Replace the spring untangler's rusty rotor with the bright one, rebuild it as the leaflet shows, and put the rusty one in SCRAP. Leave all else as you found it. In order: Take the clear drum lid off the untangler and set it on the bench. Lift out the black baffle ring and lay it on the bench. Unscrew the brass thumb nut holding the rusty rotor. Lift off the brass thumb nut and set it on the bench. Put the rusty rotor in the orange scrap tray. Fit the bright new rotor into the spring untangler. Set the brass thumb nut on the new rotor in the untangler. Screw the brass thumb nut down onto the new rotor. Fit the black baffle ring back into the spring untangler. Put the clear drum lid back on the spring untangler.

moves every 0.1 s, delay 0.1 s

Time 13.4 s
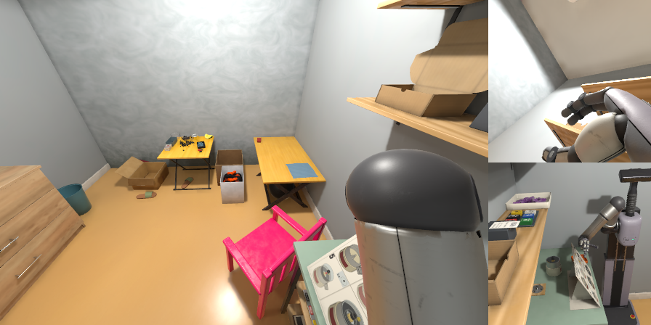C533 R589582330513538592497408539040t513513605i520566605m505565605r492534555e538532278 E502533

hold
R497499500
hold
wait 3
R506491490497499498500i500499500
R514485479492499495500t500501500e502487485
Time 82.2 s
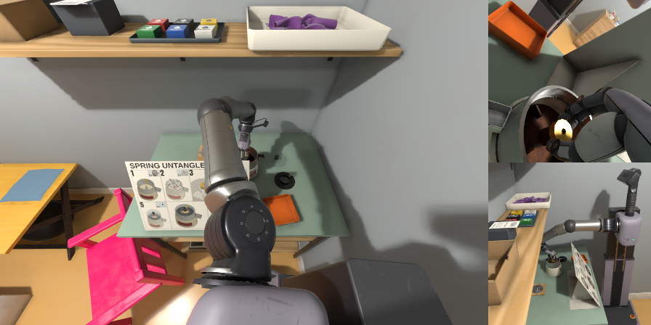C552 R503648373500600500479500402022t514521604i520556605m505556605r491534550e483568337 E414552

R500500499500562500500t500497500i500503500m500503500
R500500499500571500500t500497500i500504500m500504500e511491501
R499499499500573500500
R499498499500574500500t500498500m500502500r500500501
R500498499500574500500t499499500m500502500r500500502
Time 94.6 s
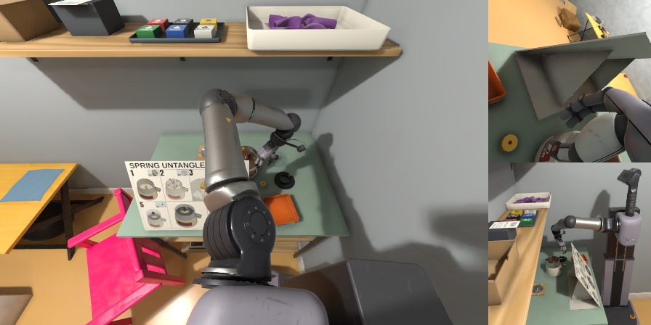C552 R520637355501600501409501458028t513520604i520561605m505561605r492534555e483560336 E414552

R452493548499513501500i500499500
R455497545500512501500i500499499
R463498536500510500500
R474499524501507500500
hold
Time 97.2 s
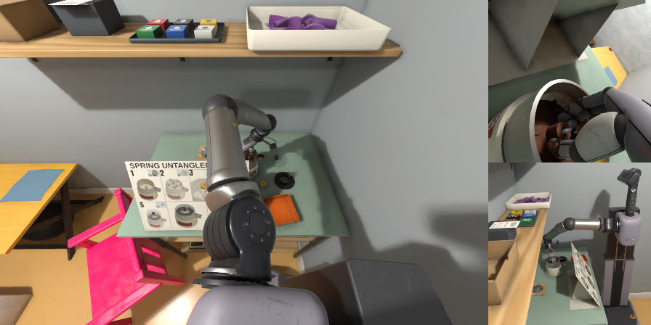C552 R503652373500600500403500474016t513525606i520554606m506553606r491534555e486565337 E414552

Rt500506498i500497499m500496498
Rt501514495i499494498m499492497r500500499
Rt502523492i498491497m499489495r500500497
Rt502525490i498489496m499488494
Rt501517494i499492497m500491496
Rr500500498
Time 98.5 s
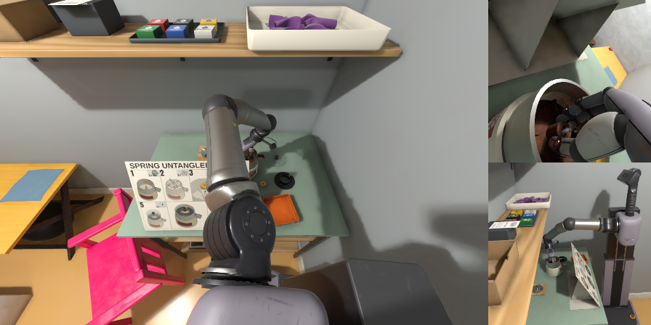C552 R503652373500600500403500474014t513526605i521552605m505552606r491535549e486565337 E414552

R500480499
R499473498
R499468498
R499466499t502519493i498491497
R504467492t502521493m499490496e492485494
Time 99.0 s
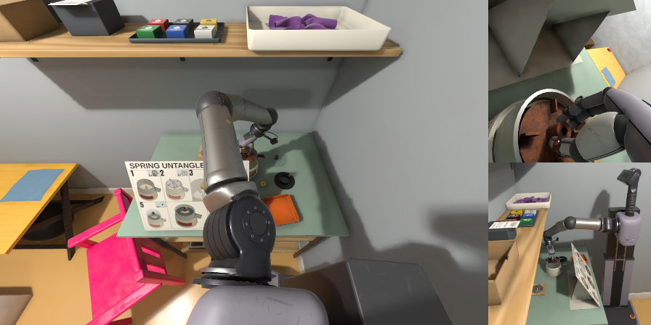C552 R503642373500600500403500474014t513526605i521552605m505552606r491536547e482561335 E414552

R512470480t502523491i498489496m499489495
R522477465
R530485453
R535493445
R537497442
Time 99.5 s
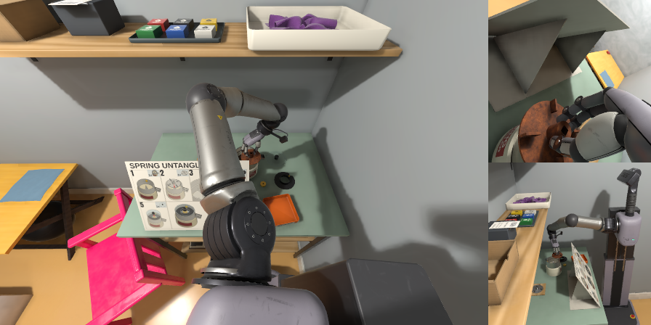C552 R512634360500600501403500474013t512527604i521552605m504552606r491536547e479556333 E414552

R538499441
R538499441
R538500440
R538503441
R536511442499501500500
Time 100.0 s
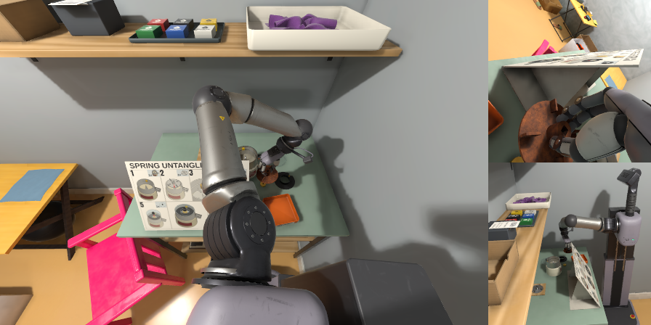C552 R527634336500600501403500474013t512527604i521552605m504552606r491536547e483560335 E414552

R533522446
R529535454
R522547465
R514550476
R506545487
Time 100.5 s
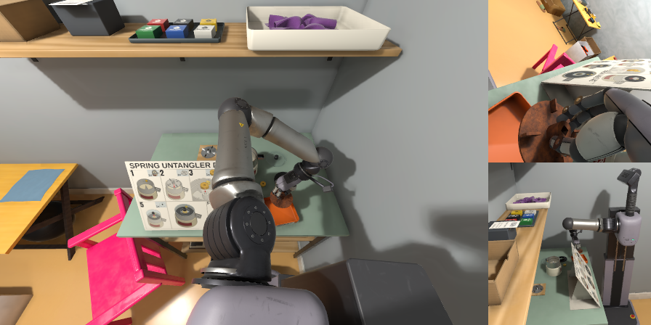C552 R538649319499600500403499475013t512527604i521552605m504552606r491536547e497571339 E414552

R502532493
R499518497
hold
hold
hold
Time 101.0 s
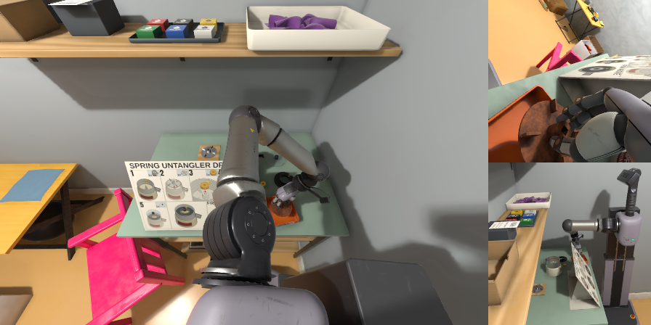C552 R539658317500600500403500475013t512527604i521552605m504552606r491536547e501574339 E414552

hold
R500507499
R501516499500501499500
R500523499i497488496m501488495
R500525499
R499524499
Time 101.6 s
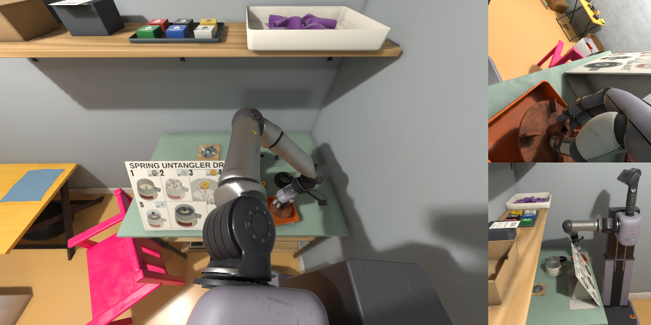C552 R540664317500600500403500476013t512527604i520553605m506552606r491536547e504577339 E414552

R499522499t502517494i498491497m499491496
R499515499t501506499i499497499m499497499
Rt500499500i500501500m500501500
Rt500498500i500502500m500502500
Rt500497500i500503500m500504500
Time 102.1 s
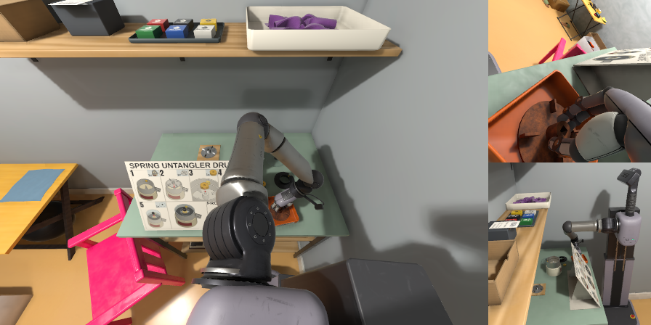C552 R539671317500600500403500476017t513524605i520554606m506554606r491536547e507579339 E414552

Rt500497500i500504500m500504500
Rt500492499i500508499m500509499r500499504
Rt500494500i500506500m500507500
Rm500504499r500499505
Rr500499504
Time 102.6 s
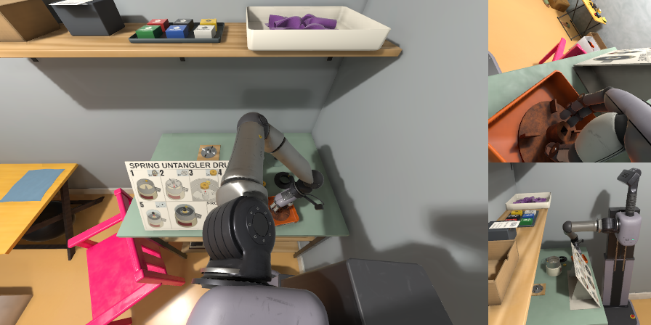C552 R539671317500600500403500476032t512517605i520562605m505562606r491535551e507579339 E414552

Rr500499504
hold
hold
R500490499
R500478499
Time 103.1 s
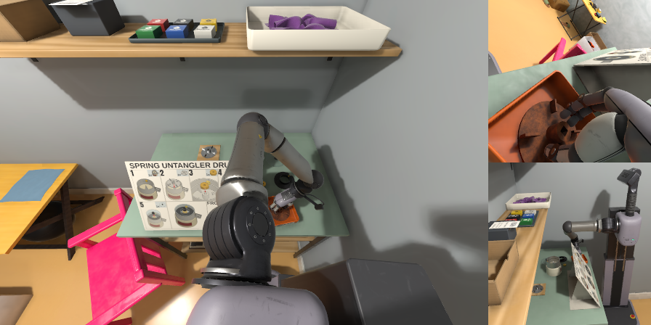C552 R539670317500600500403500476033t512516605i520562606m505562605r492534555e506579339 E414552

R499460499501504500500
R498447500501509500500e482479500
R495437504500513500500e477476500
R491435510500516500500e476474498
R483442523500518500500
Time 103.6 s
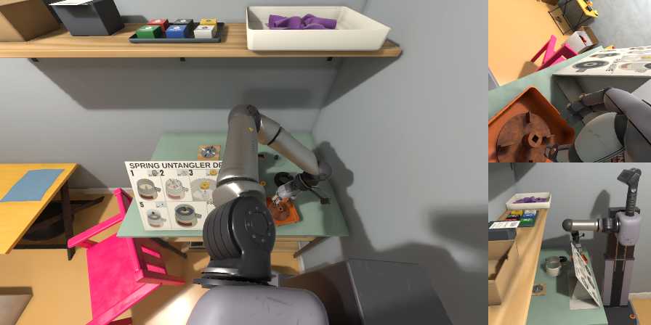C552 R539650318501600500401501487033t512516605i520562606m505562605r492534555e498571339 E414552

R473454537500519501500
R465469549500519501500
R461482555500518501500
R459491558501517501500
R459496559501516500500i500499500
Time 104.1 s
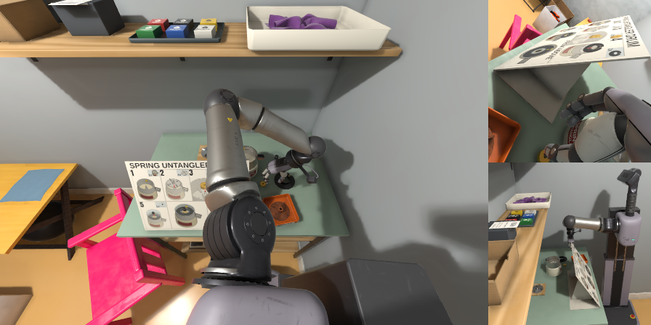C552 R526637337501600500401501513033t512516605i520562606m505562605r492534555e485560336 E414552

R458498559501516500500e477480488
R458499559501516500500e480481488
R458499559501516500500
R458499559500516500500
R456499558500516501500
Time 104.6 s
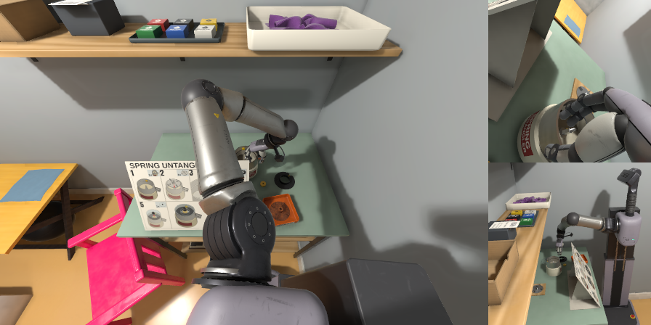C552 R510637362501600500406501535033t512516605i520562605m505562605r492534555e476553331 E414552

R453499556501516500500t500501500m500499501
R450499552501516500500
R446499548501516500500m500499500
R442499543501515500500
R439499539501515500500
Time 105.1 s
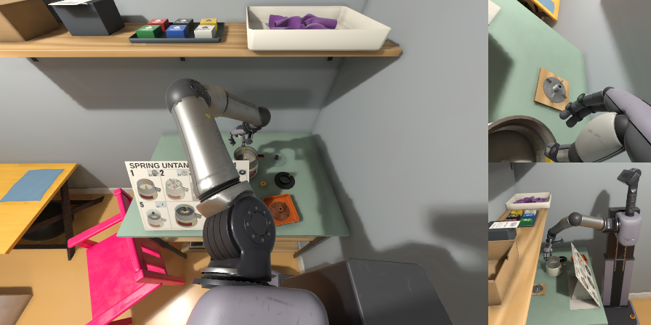C552 R489637384500600499416501555031t513517605i520562605m505561605r492534555e469552328 E414552

R437500535501516500500
R435501532501516500500
R435507530501518500500
R438516528501519500500
R446530524501520500500
